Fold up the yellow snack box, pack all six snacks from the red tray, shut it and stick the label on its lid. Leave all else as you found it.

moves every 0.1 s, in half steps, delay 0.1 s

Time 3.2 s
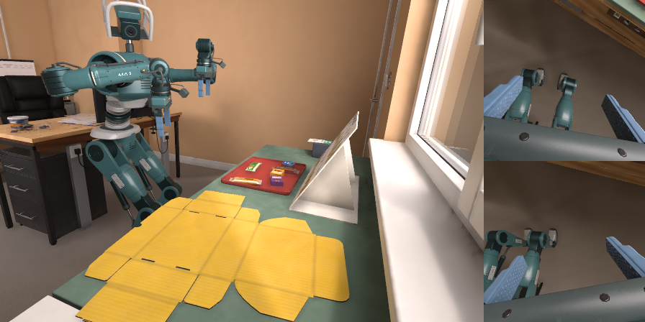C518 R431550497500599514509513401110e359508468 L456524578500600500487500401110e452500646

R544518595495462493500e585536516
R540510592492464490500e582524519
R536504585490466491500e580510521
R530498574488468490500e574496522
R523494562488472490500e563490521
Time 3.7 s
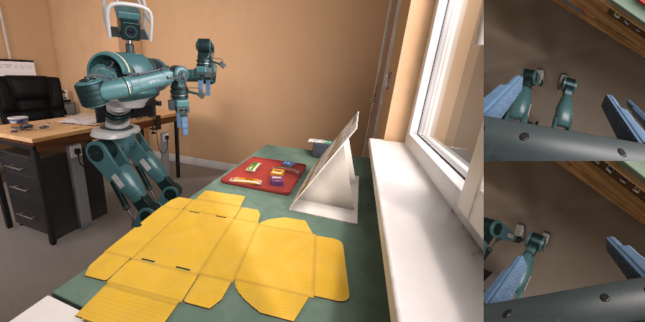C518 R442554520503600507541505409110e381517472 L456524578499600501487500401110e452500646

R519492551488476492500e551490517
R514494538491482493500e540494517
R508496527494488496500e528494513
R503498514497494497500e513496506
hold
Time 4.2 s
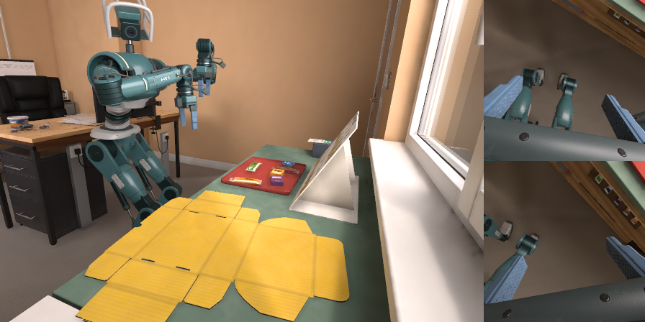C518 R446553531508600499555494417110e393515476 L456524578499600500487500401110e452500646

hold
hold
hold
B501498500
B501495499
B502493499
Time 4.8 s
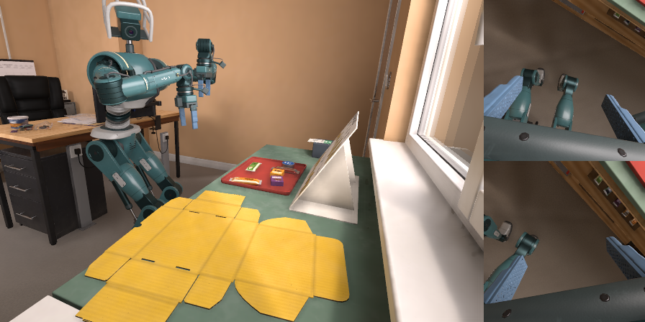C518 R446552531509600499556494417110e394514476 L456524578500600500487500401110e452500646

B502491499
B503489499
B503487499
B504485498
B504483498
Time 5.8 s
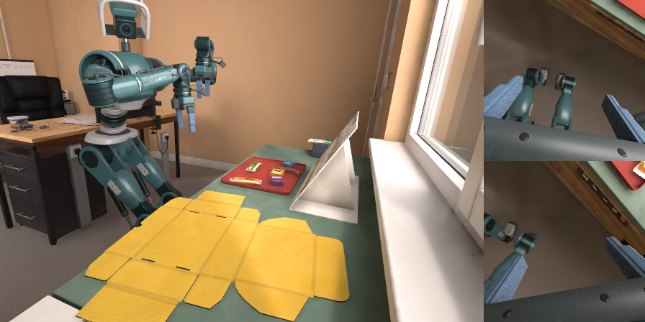C518 R447552513509600499555494416110e394514460 L458524560500600500486500401110e454500629

B507472497
B508471496
B508469496
B508468496
B509466496
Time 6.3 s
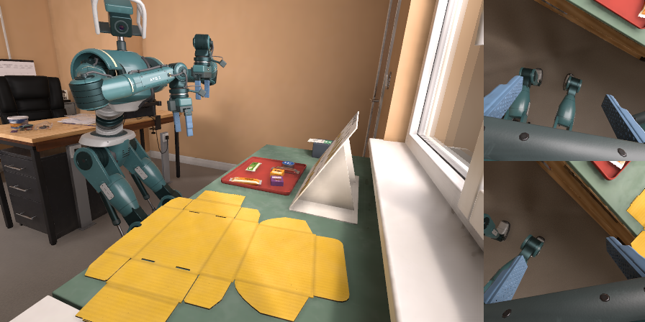C518 R447552496509600499554494416110e393514445 L459524543499600500484500401110e456500612

B509464496
B509463496
B509463496
B510462495
B510461495
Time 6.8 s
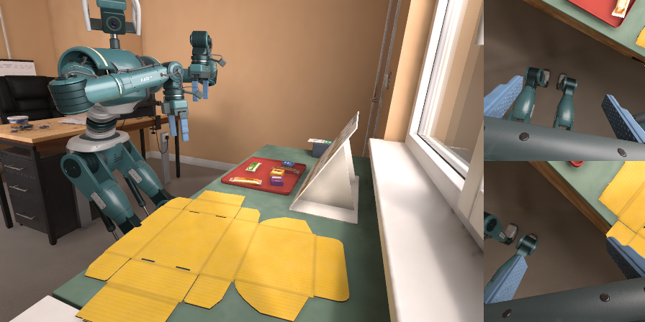C518 R448552478509600498552494415110e393514425 L460524524500600500483500401110e458500592

B510460495
B511459495
B511459495
B511458495
B510458495
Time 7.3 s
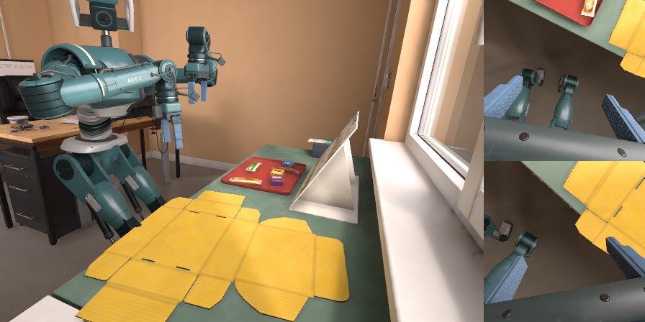C518 R448552452509600498551494414110e392514403 L461524498499600500481500402110e460500568

R500500500 B511458495
B511457495
B511458495
B510458495
B510458495
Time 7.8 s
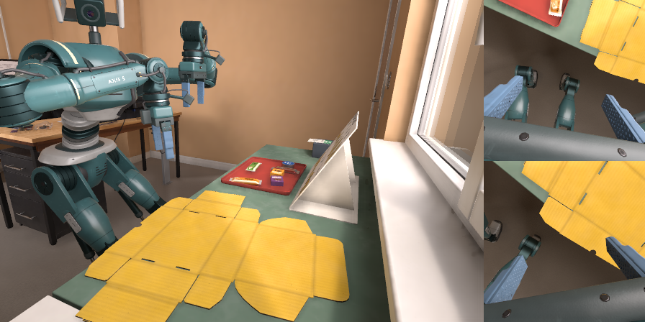C518 R448553427509600498549494413110e391514379 L461524474500600501479500402110e462500544

B511457495
B511458495
B511459495
B510460496
B510460496
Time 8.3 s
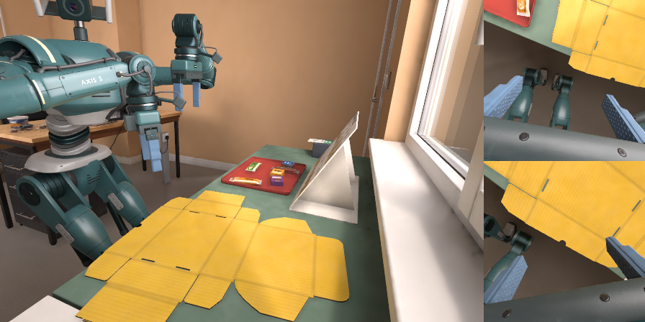C518 R447552404509600498548494412110e389514357 L461524450500600500478500403110e463500520

B510461496
B510462495
B510463495
B509465496
B508466496
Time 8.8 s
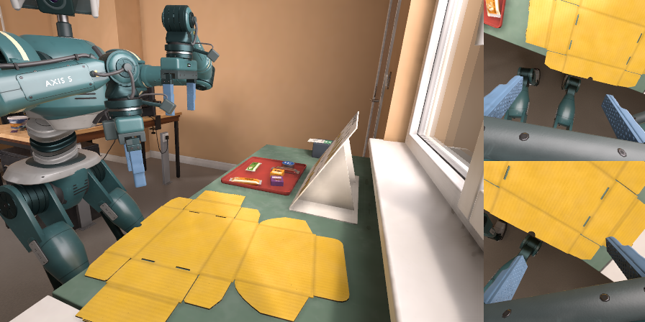C518 R446553382509600498546494411110e388514335 L461524427500600501476500403110e464500497

B508467496
B508467496
B508469497
B508471497
B507473497
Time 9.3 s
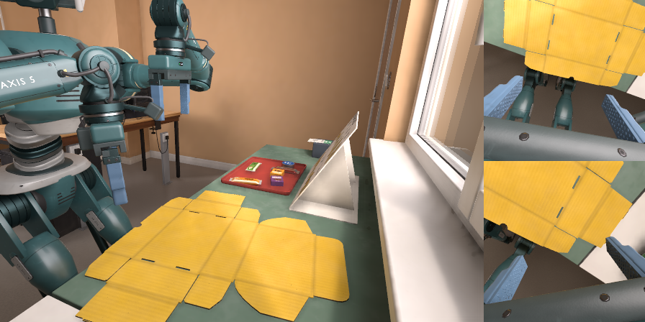C518 R444553363509600498545494411110e386514317 L460524409500600501475500403110e464500478

B506475497
B506477497
B506478497
B505480497
B505482498
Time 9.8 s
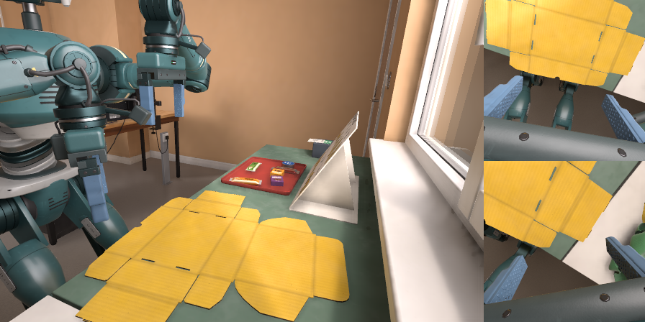C518 R443553349509600498544494410110e384514304 L460524395500600501474500404110e465500463

B504484498
B504486499
B503488499
B502490499
B502492499
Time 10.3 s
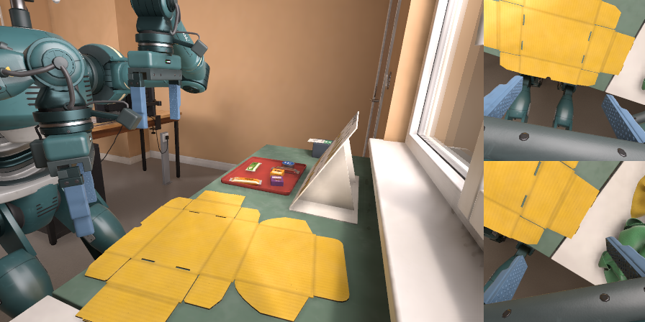C518 R443553341509600498544494410110e383514295 L459524386500600501473500404110e465500454

B502495499
B501497499
hold
hold
hold
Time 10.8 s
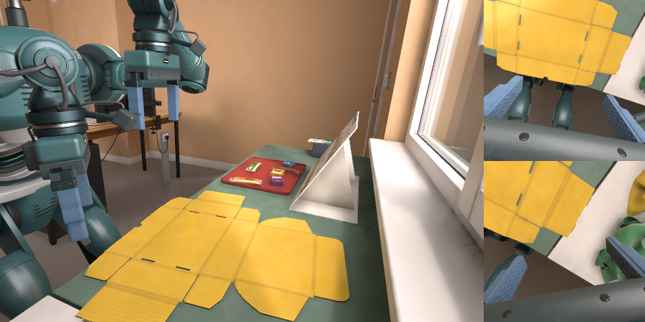C518 R442552339509600498543494410110e383514292 L459524384500600501473500404110e465500452

hold
hold
R501500502500498500466 L501502502500502500466
R503506514500494500500 L507514506497512499500e506498515
R505512526500488500500 L515528512495522498500e509496535
R506518534498484501500 L521536518494530496500e512496549
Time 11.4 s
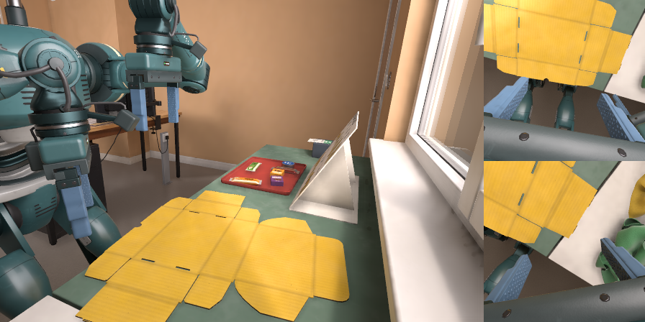C518 R443553341509600498546494411092e383514293 L460526385500600499467500405092e465500453

R507518536499482503500 L522542520494536496500e511502547
R508516540498480501500 L522540520492538496500e510494550
R507522542500480500500 L520544520492538496500e509502552
R509522541500480500500 L523544521492536496500e507516547
R510520543501480502500 L522542520492538496500e506522545
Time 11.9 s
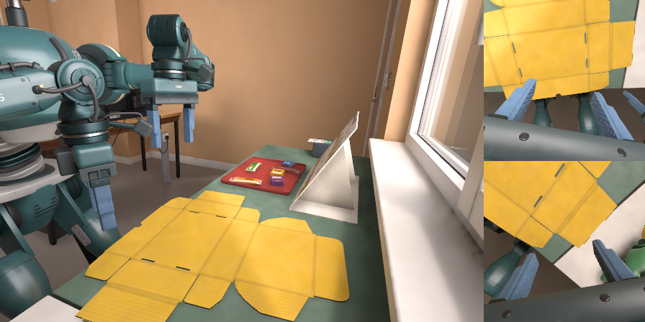C518 R445558351508600498560494420076e391518296 L466537390502600492439495421076e468500465

R508522544499478503500 L522544520492538496500e502530540
R510520543498478501500 L522542520492536495500e501530536
R510520543500478500500 L522544520493536494500e499528539
R510522543500480500500 L523544521494538496500
R507522542498480501500 L522542520492538496500
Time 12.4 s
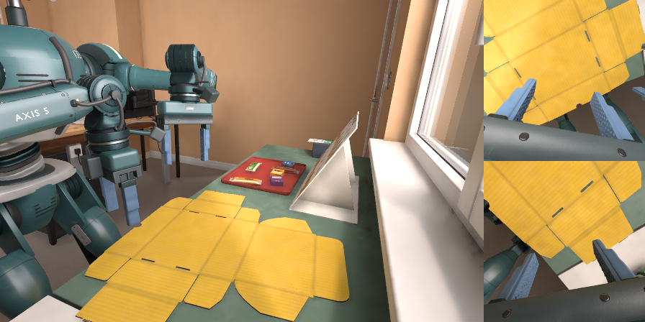C518 R447564362507600499575494434076e400521302 L471548395503599485416494446076e468507476

R507520542498478501500 L522542520492536496500e493540534
R510520543498478501500 L522544520492536495500
R510520543501480502500 L522544520492538496500
R510520543501480502500 L523542521493538494500
R507522542500478500500 L521542522493538494500
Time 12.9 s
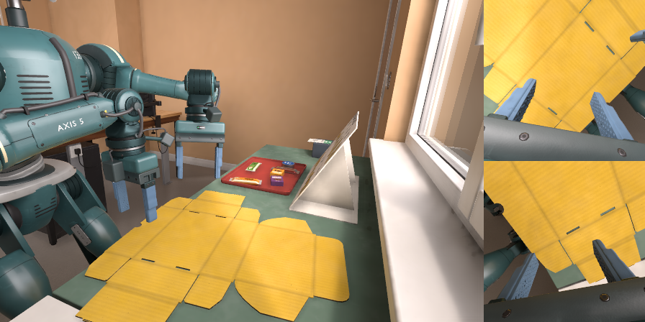C518 R449569372506600499585494447076e408525309 L476559400500598478404494474076e467516485

R507520542498478501500 L520542520492536496500
R508520544498480501500 L520544520492536496500
R510518539500482500500 L520544520492538496500
R506518534500482500500 L520542520494536496500
R505516530500484500500 L520536518494532496500
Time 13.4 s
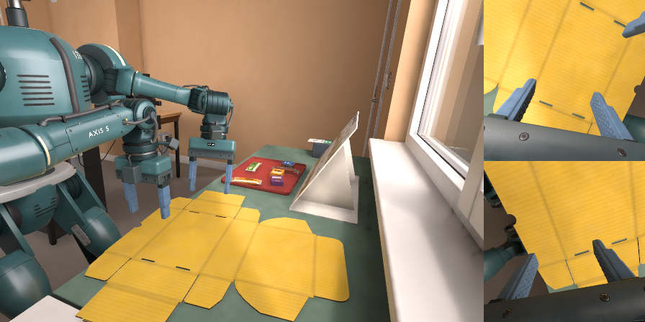C518 R452575384506600499594494465076e415528318 L482571406494596472401497511076e464522492

R506514528500486500500 L514532516494526496500
R504508518 L507518508497516497500
hold
R500500500500500500500
hold
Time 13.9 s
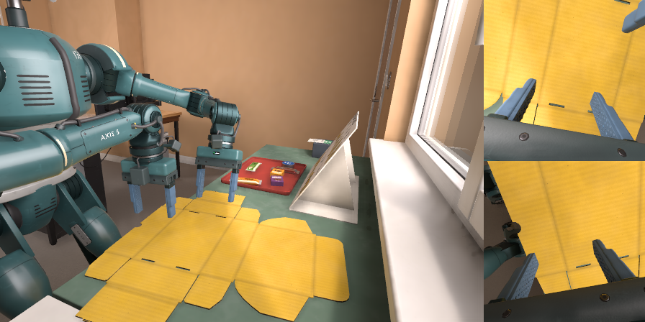C518 R453577388505600499596494473076e418529322 L485576408492595470404500527076e463524495

R496502501501500502460 L499504498498500501500
R473514512503500508460 L498526488491500503500
R448528526503498514460 L496552478481498505500
R428540535504498518460 L495568476477498506500
R424546537504498518460 L497568480479498506500e482540504
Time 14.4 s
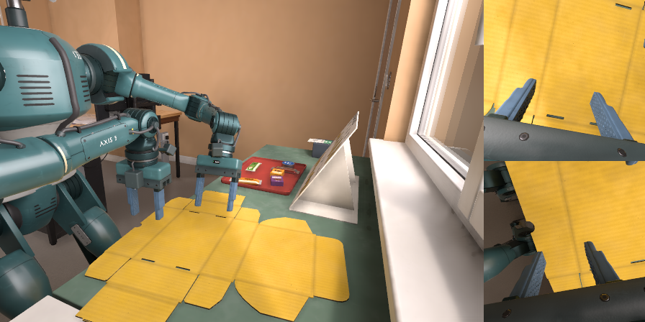C518 R446581392499600500597501474050e417531323 L484583405490592462404500526076e461528495

R442550528503498514460 L497556486486498503500
R469550516503500508463 L497540492
R488540507501500504500 L499530498
R496526501 L500526500
R502512499 L500528500
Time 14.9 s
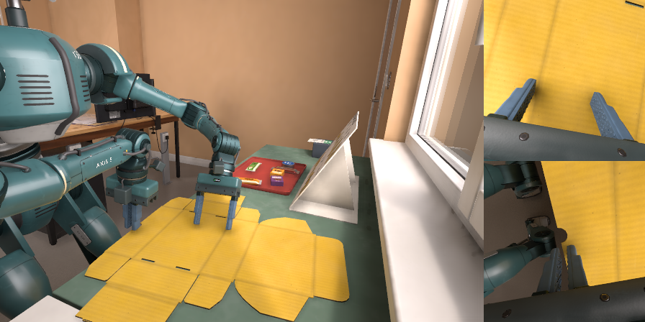C518 R435592397490599503596510475005e414539326 L484593403488588454403500525077e458535495

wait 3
R502500499
hold
R504500499
hold
hold
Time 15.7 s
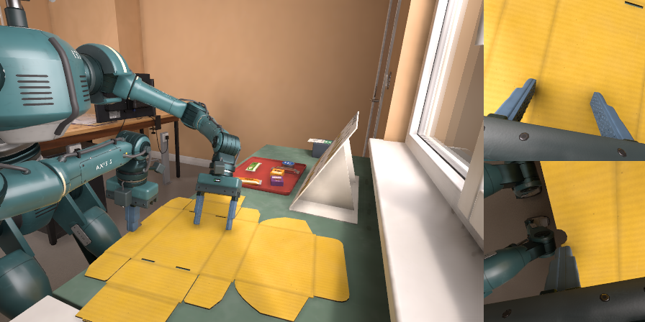C518 R435593397490600503596510475000e414540326 L484593403487588454403499525077e458535495

hold
R502504499
R502506499
R502506499
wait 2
R492500503
R481498505
R477504506
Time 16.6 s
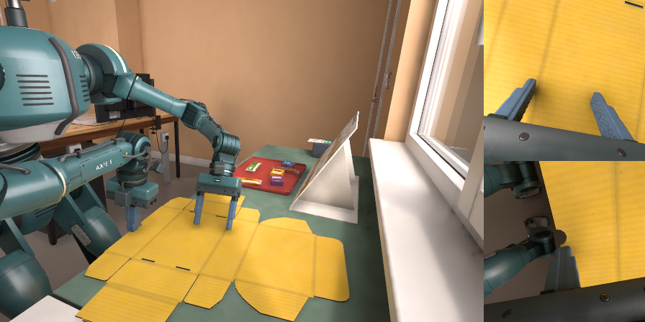C518 R435593397491600502596510475000e414540326 L484593403487588454403499525077e458535495

R484510504
R502508499
R516504496
hold
R510500498
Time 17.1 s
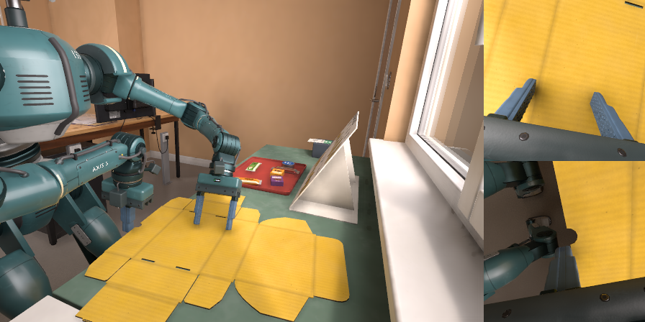C518 R432594398490599502596510475000e413541326 L484593403487588454403499525077e458535495

R510496498498500488500
R512492498495500474500
R512490498491502465500
R514488497490502461500
R514486497490500461500
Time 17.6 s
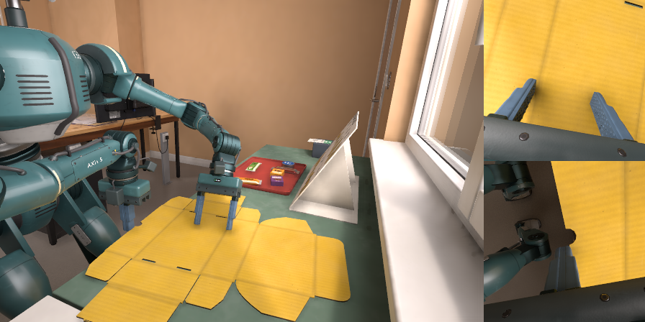C518 R433593397504600499597496474000e413541325 L484593403488588454403500525076e458535495

R514486497492500460500e510490505
R516486498492500460500e512492508
R518484498491500459500
R522478496491500463500
R526474497493500469500
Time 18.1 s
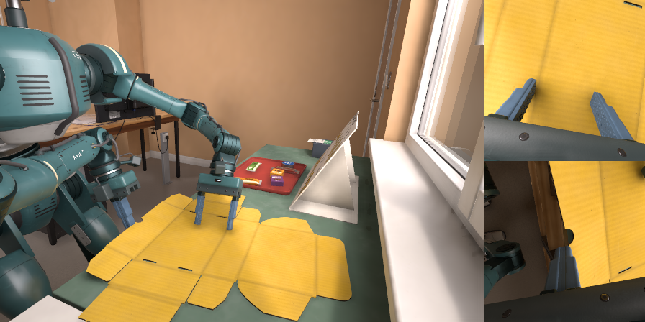C518 R434591397533594491591466476000e415540327 L484593403488588454403500525076e458535495

R536468493496500484500
R546466492501500502500
R553472489504502518500
R549482488509500529500
R545484488510500533500
